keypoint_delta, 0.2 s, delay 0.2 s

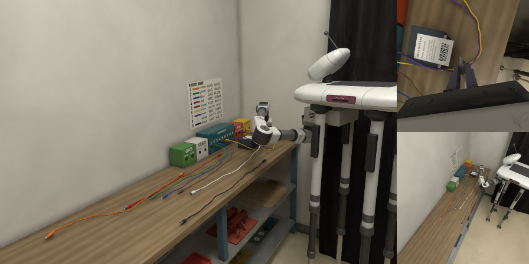R 412 542 1872, 8 91 41, 98 1 -21, 13. Base. Camera 668, -2 26 97, 100 7 0

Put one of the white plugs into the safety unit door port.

R571500583489500495464500510 B500500500
